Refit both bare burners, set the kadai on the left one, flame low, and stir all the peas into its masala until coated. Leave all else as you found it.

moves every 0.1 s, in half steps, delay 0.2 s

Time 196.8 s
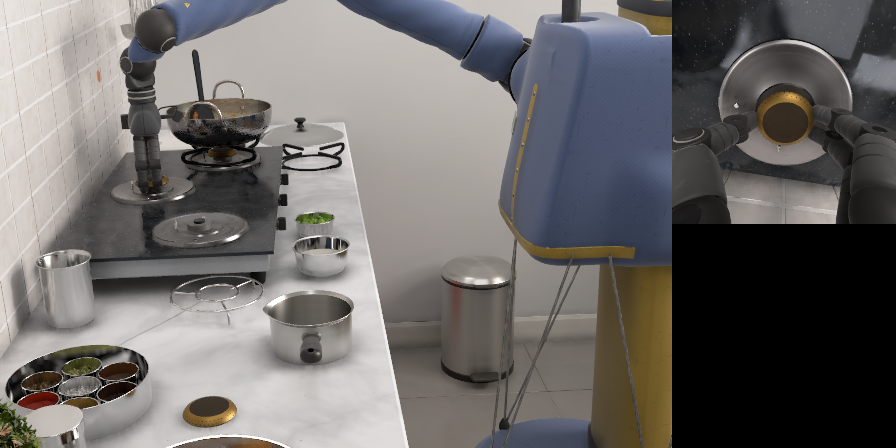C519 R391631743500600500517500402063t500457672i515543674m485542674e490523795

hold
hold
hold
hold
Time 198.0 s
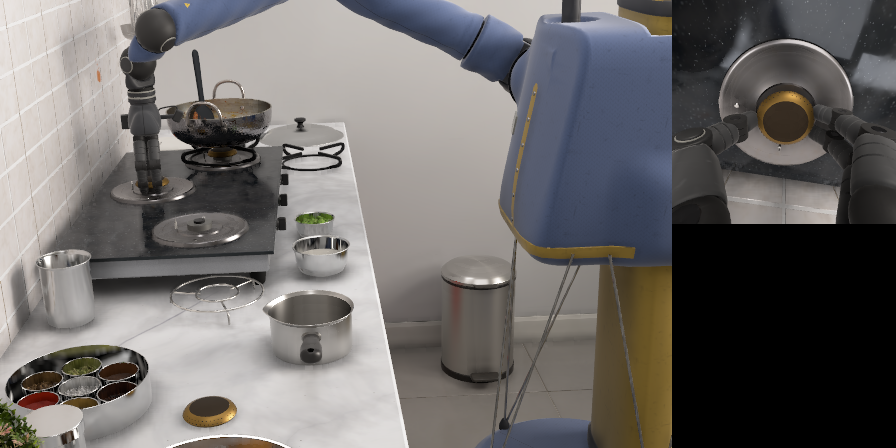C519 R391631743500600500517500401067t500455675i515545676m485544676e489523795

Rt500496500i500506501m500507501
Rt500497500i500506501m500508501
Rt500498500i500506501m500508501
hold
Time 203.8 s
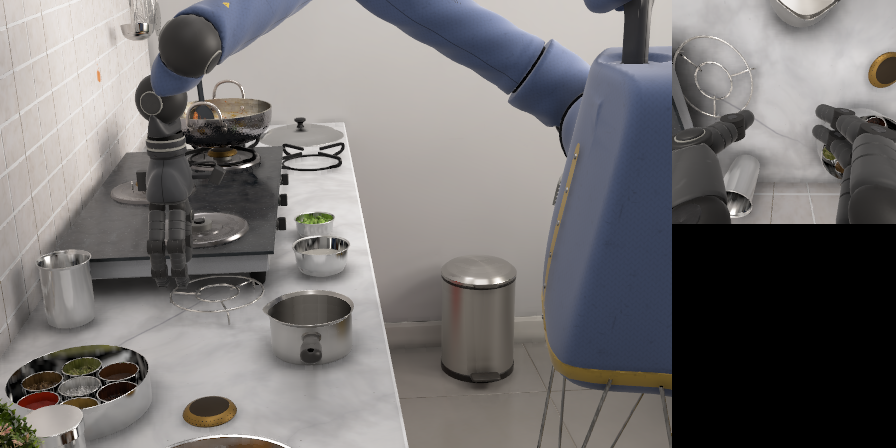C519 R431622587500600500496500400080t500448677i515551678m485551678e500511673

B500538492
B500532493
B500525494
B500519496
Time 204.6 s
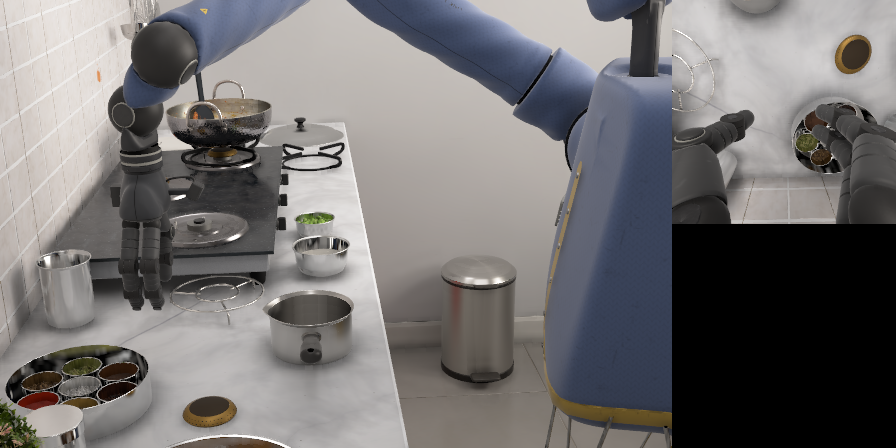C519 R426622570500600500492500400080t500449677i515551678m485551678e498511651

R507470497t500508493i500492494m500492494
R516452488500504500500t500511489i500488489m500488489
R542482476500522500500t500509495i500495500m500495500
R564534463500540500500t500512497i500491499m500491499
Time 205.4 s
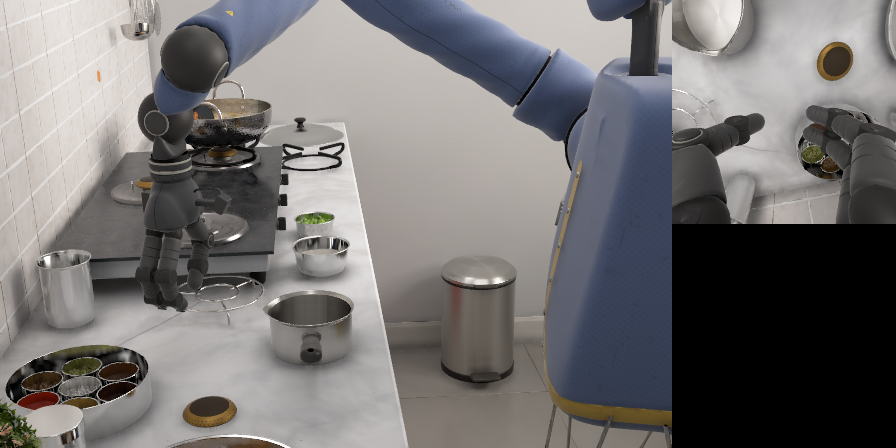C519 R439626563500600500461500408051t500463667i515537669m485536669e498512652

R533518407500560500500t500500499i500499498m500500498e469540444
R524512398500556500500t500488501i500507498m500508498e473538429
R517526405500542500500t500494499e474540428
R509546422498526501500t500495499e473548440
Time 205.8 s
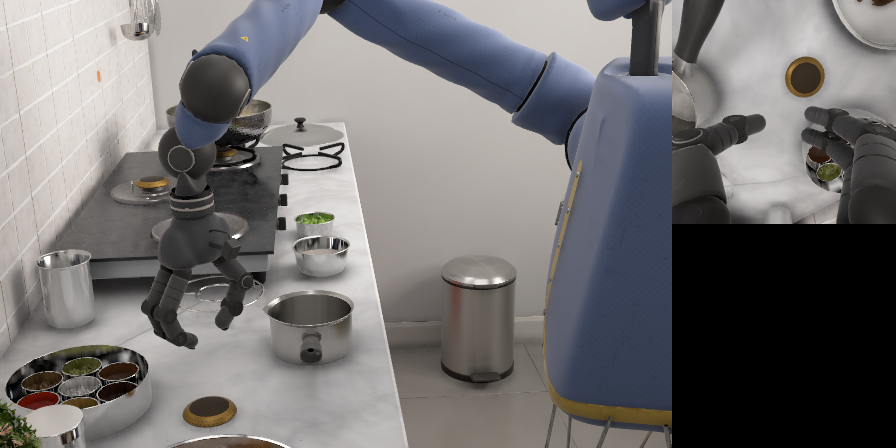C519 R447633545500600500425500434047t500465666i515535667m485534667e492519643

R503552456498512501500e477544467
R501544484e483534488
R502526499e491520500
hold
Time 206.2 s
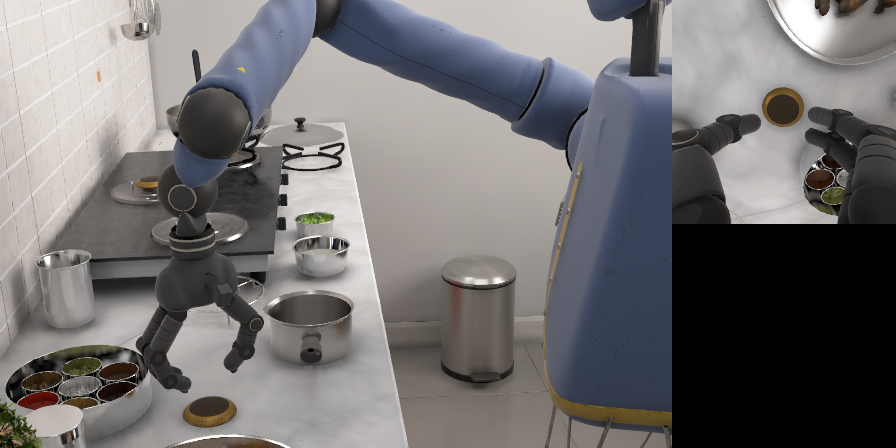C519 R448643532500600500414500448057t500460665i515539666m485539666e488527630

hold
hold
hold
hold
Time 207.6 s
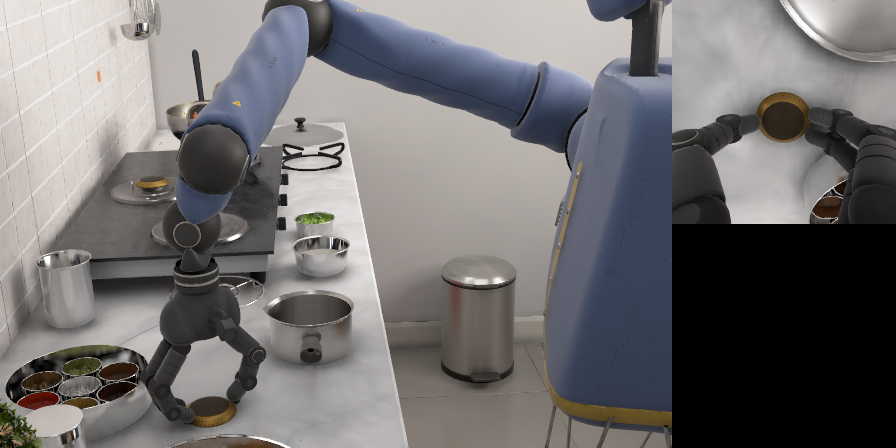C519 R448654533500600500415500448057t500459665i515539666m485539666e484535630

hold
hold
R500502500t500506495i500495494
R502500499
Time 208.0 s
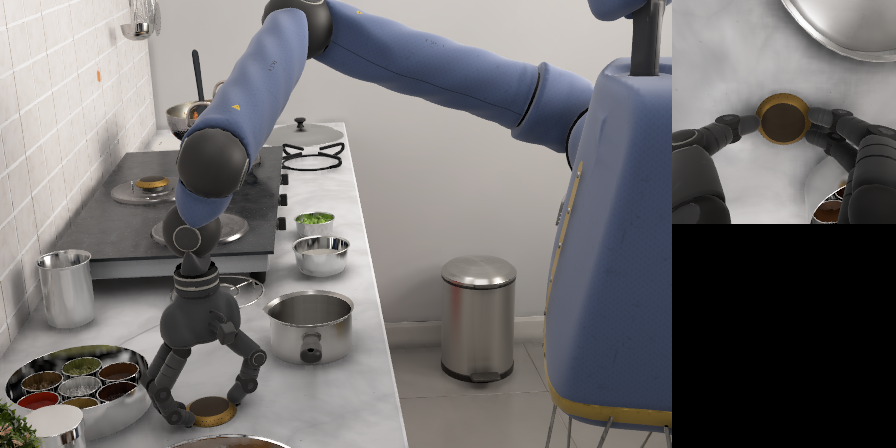C519 R448655533500600500415500448057t500459664i515539666m485539666e484536630

Ri500501500
R502496499t500506500i500496501m500495499
Rt500511499i500491500m500490498
Rt500515497i500487497m500486496
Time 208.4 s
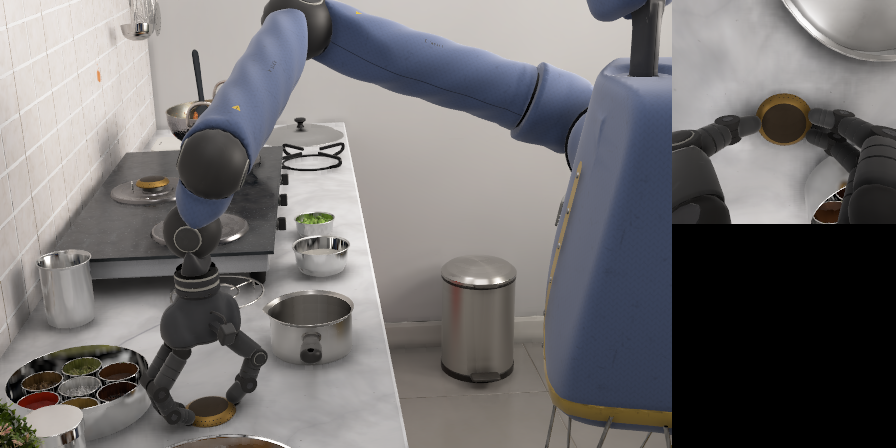C519 R448656533500600500415500448056t500461661i515539664m485540666e484536630

Rm500487497
R502498499i500487496
R502496499
Rm500488497
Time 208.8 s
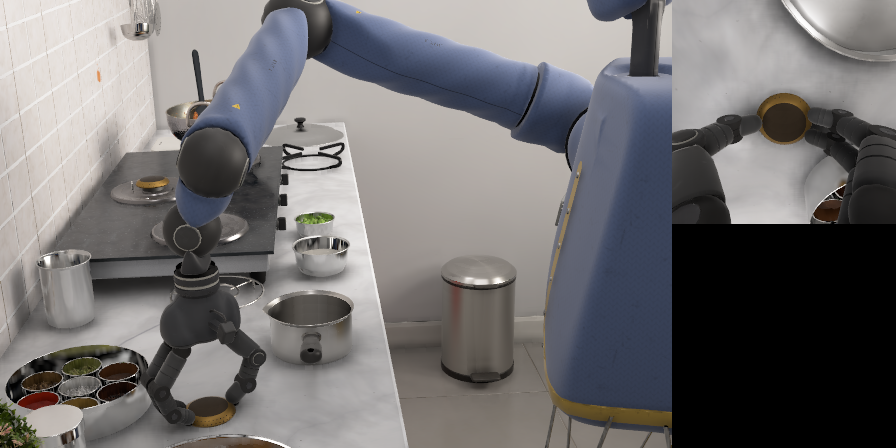C519 R448655533500600500415500448055t500461664i515538665m485538666e484536631

R502496499
hold
hold
R502476499e506484499
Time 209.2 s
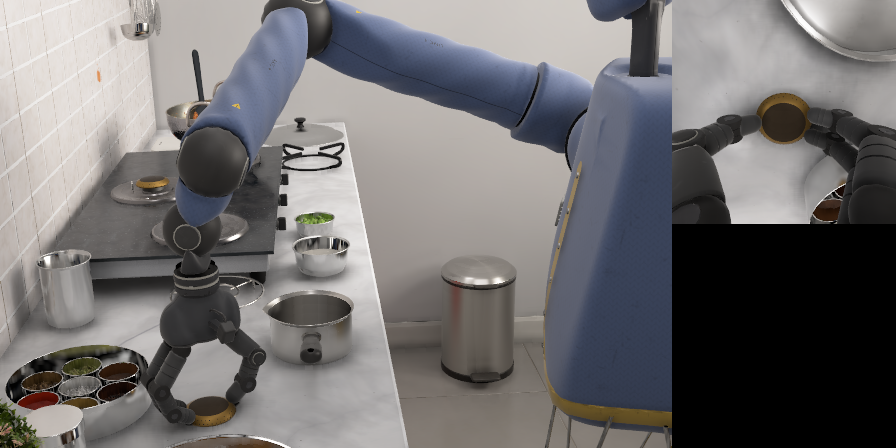C519 R448655533500600500415500448054t500461664i515537665m485538666e484536631

R503452501
R505428515
R511414532
R514406557500492500500e530442559
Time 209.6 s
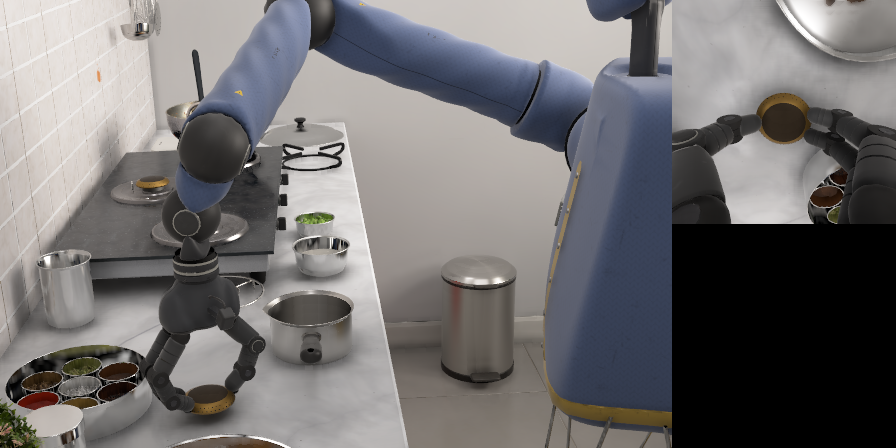C519 R448649533500600500415500448054t500461664i515537665m485538666e485532631

R516412583502484499500e539438577
R512422603501478497500e541444591
R505436613501472497500e544452596
R495448620501464497500e544460596
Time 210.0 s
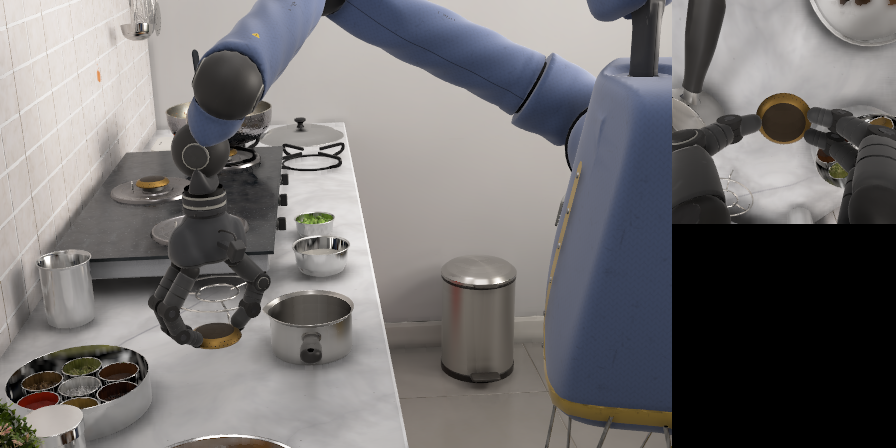C519 R451630548499600500419499441054t500461664i515537665m485538666e492520644

R489458621501460497500e546468591
R482466624502458499500e546474587
R479472623502458499500e544478579
R477478624502456499500e543480572
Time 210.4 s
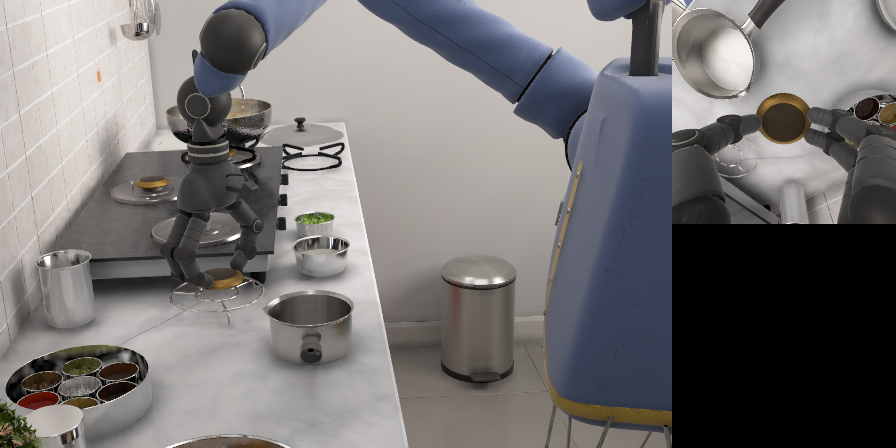C519 R449620574500600499438499422054t500461664i515537665m485538666e502510665

R475482623502454499500e544482568
R475486623502454499500e543488562
R473486624503456501500t500516493m500489497e543490557
R473488624503458501500e539492554
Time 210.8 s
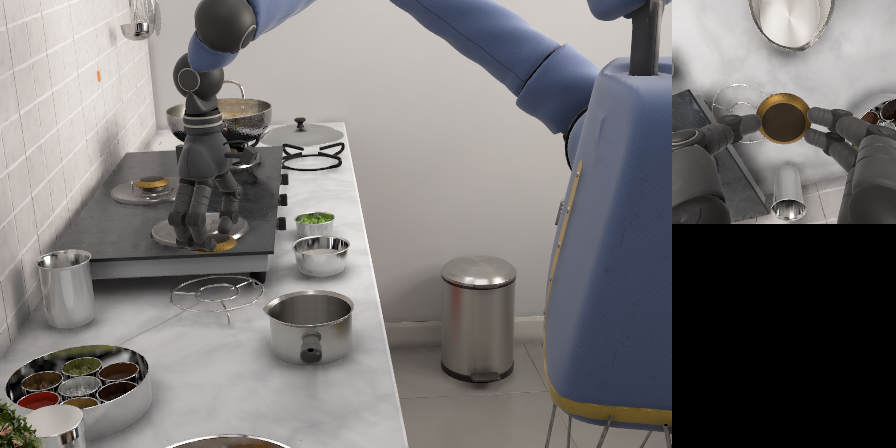C519 R444616602500600499468499405054t500461664i515537665m485538666e513506682

R473488624502460499500e537492549
R473492624502464499500e534496544
R472496622503468501500e530500539
R470496623501472502500e526502536
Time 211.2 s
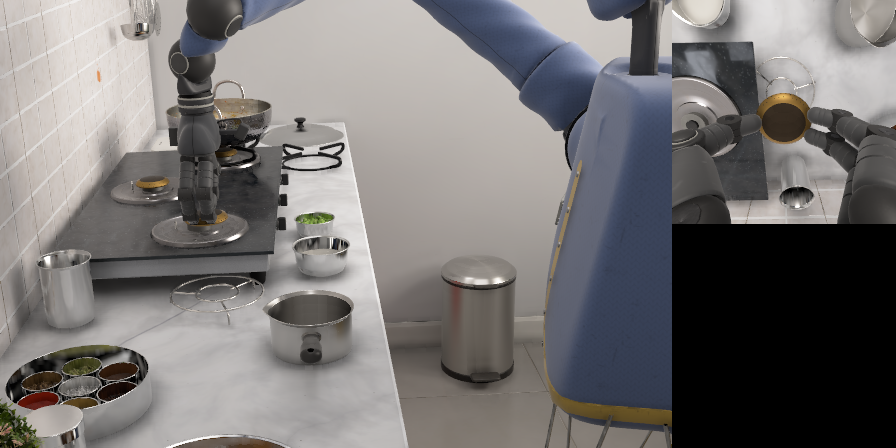C519 R438614629501600499498499400054t500461664i515537665m485538666e522503695

R472498622503478501500e520506533
R477506609503488501500e511512528
R479514590e504518522
R484522568e498522519
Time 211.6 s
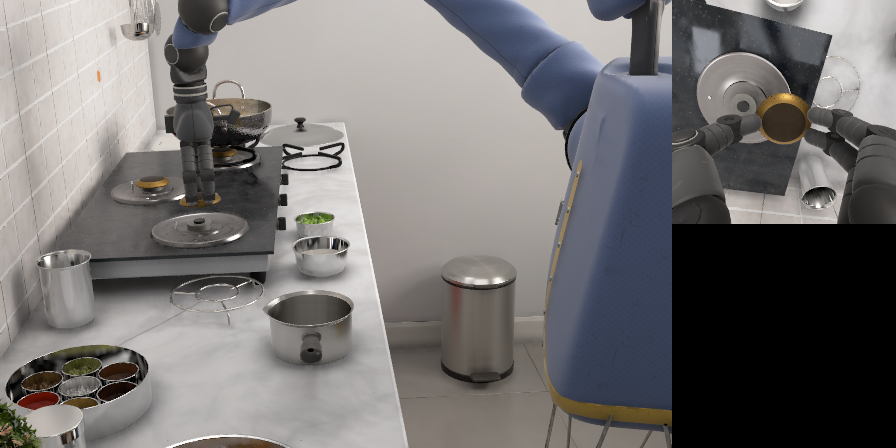C519 R432614656500600499518499402054t500461664i515537665m485538666e529504704

R488530550e493524517
R492536530e489524514
R498536514
R500522504
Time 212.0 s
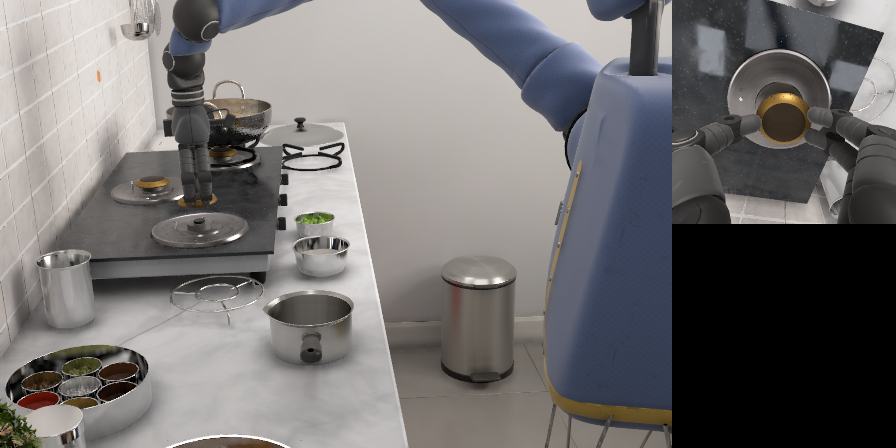C519 R428620671500600499518499402054t500461664i515537665m485538666e530507708

hold
hold
hold
hold
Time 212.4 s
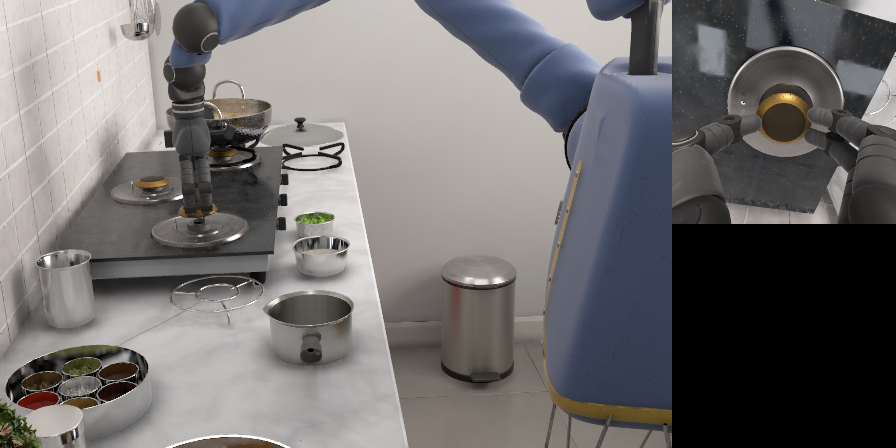C519 R428625672500600500518500402054t500461664i515537665m485538666e528510710

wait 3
R503500496
R505504496
R504506494
R502506495
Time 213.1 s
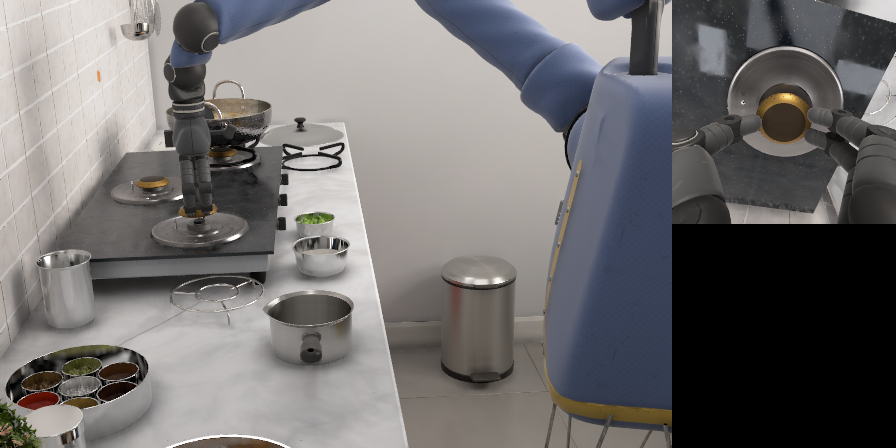C519 R428625672500600500518500402054t500461664i515537665m485538666e528510710

R501506497
R501506497e492524511
R503506496e490530516
R504508498e489530514
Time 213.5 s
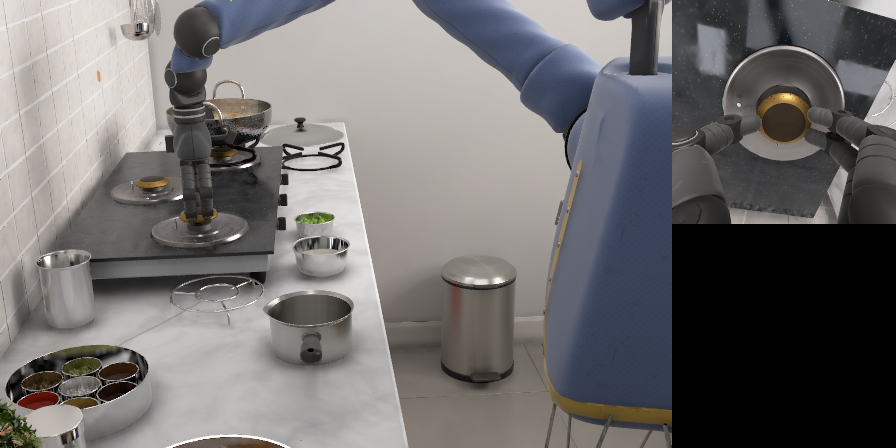C519 R428628672500600500518500402054t500461664i515537665m485538666e528511711

R501508497
R501506497
R503496496
hold
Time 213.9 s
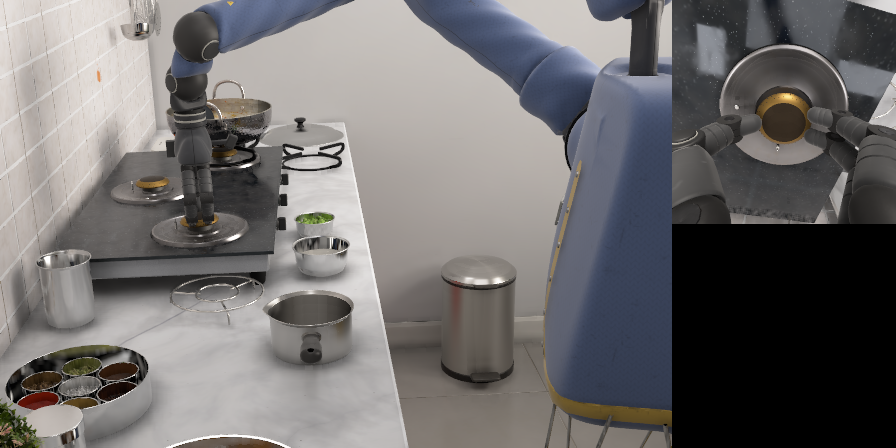C519 R428630672500600500518500402054t500461664i515537665m485538666e527516713

R501496497
hold
hold
hold
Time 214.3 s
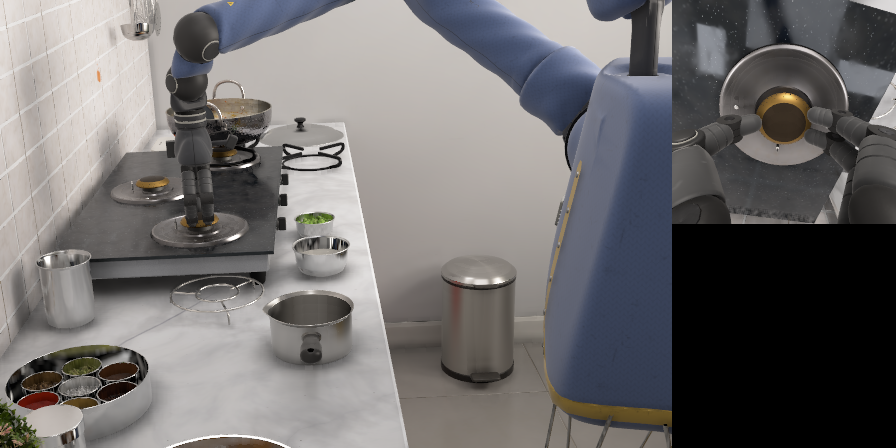C519 R428630672500600500518500402054t500461664i515537665m485538666e527516713

Rt500514494i500490497m500491498
Rt500506498i500496499m500496499
Rt500499501i500500501m500500501
Rt500498503i500502503m500502503
Rt500498505i500504506m500504506
Rt500495507i500505507m500502505
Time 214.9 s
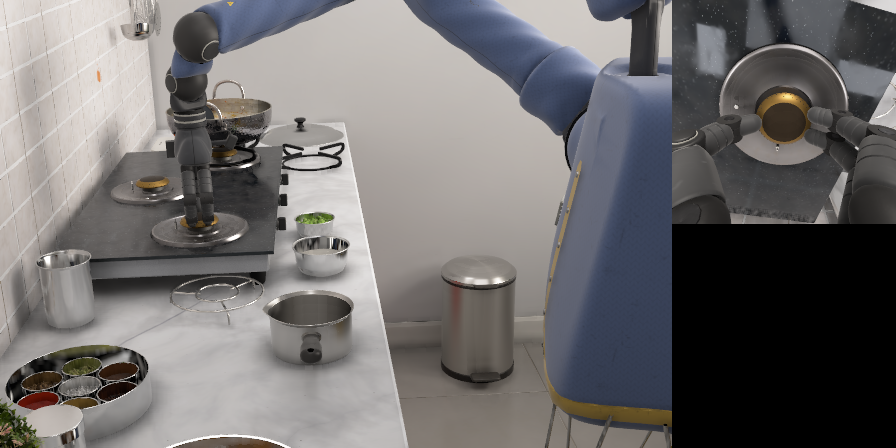C519 R428630672500600500518500402055t500461664i515538666m485538666e527516713

R501500497t500496507i500504507m500504507
Rt500496505
Ri500501502m500503504
Rt500502500m500501501
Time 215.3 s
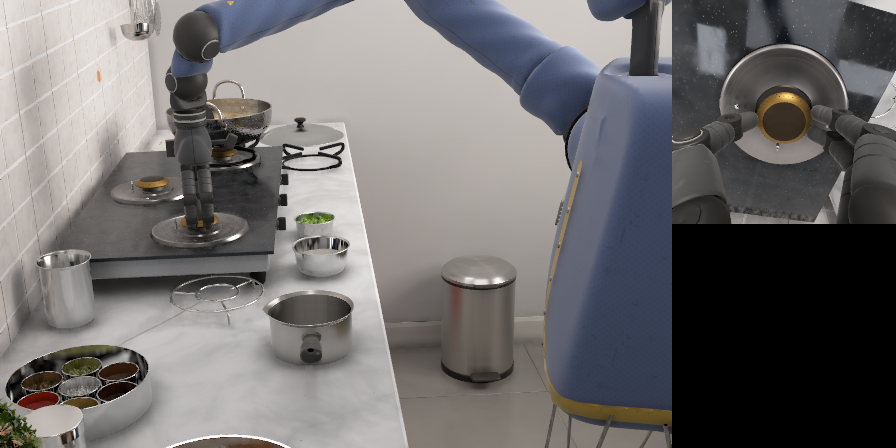C519 R428630672500600500518500402067t500455673i515544674m485544674e527516713

R503496496t500502500m500500499
Rt500501500
hold
R501478497
R501456497
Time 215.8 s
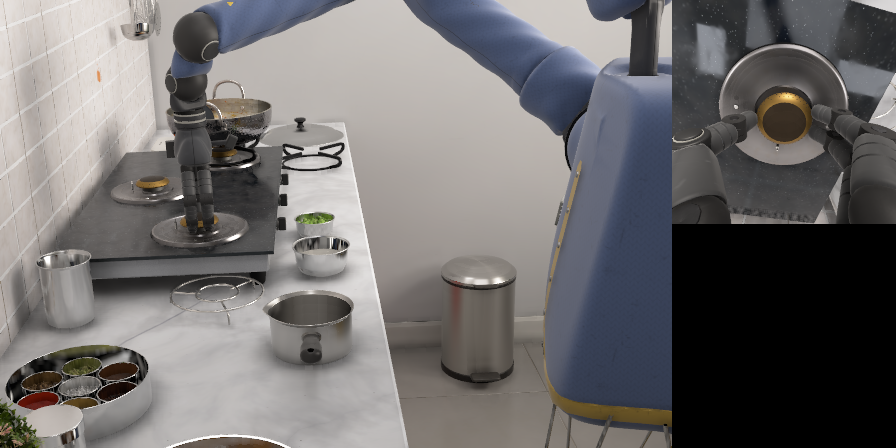C519 R428630672500600500518500402068t500454674i515544675m485545675e527516713

R504440498
R510434502
R536446520e536476514
R567466543e560482542
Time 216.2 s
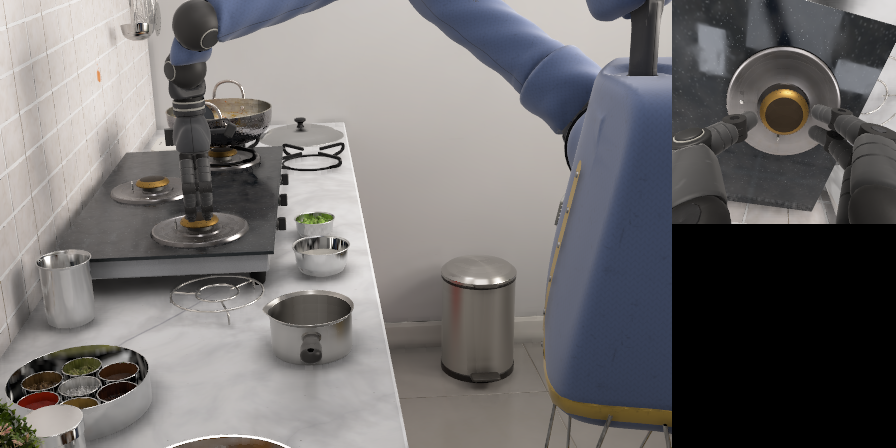C519 R428622672500600500518500402068t500454674i515544675m485545675e529513713

R588490560e575498564
R595506563
R596520562
R596526561
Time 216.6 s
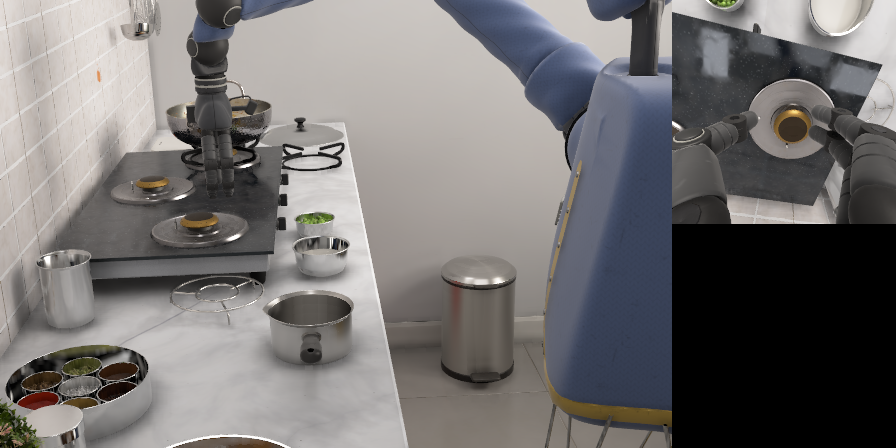C519 R440615680499600500518500402068t500454674i515544675m485545675e542509721

R593530560e578530567
R591532561e578530560
R582534556e571534555
R572536550e561538548
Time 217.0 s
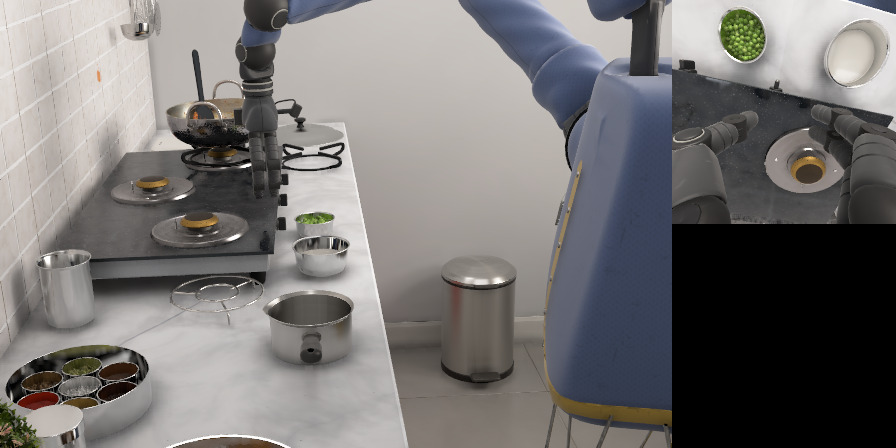C519 R461621694499600500518500402068t500454674i515544675m485545675e560514737

R554532539e546534536
R538524524e529526524
R521512512
hold
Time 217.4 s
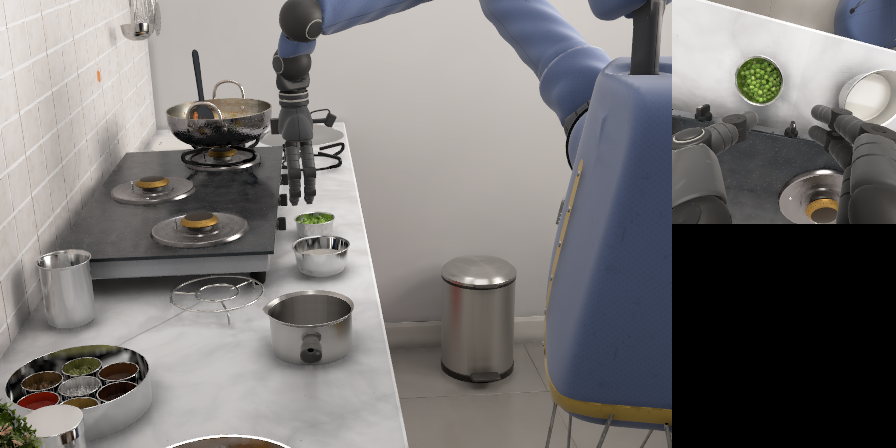C519 R476629705499600499518500402068t500454674i515544675m485545675e575521747

hold
hold
hold
B500498500
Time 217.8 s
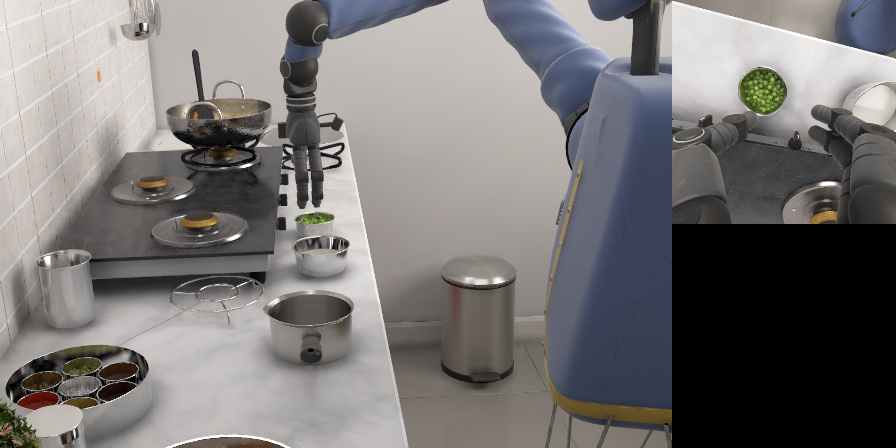C519 R479631707500600500518500402068t500454674i515544675m485545675e577522749

B501495500
B503491500
B504487500
B504483500
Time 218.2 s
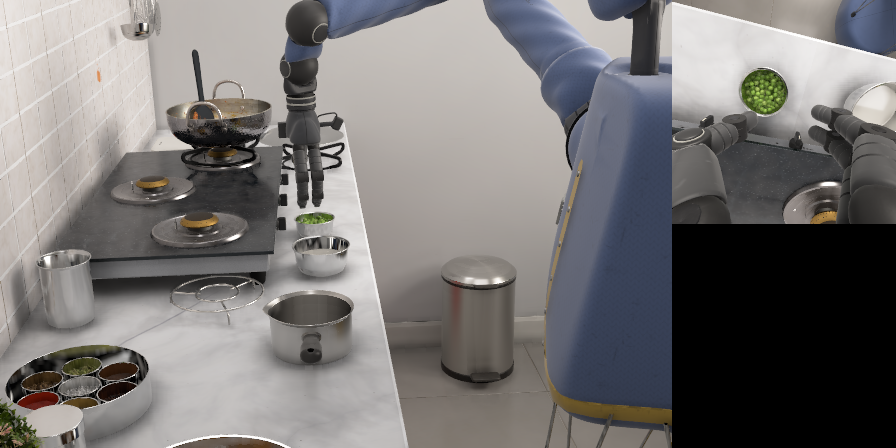C519 R479631708500600500518500402068t500454674i515544675m485545675e577522750

B505479500
B507474500
B508470500
B509467500
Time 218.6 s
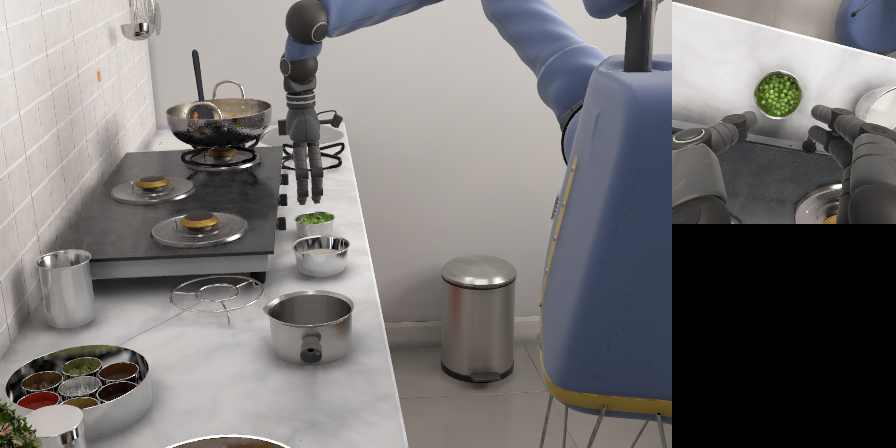C519 R479631716500600500518500402068t500454674i515544675m485545675e577522757

B509464500
B510461500
B511459501
B511456500
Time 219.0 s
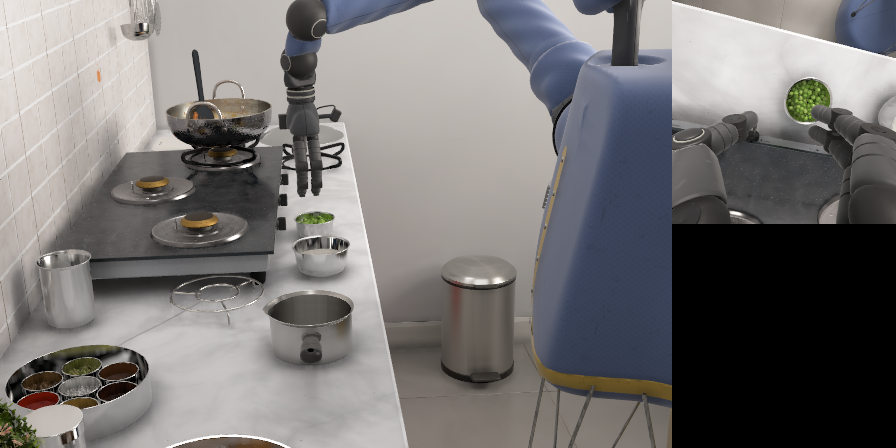C519 R478631730500600500518500402068t500454674i515544675m485545675e576522772

B512453500
B513451500
B513450500
B513448500
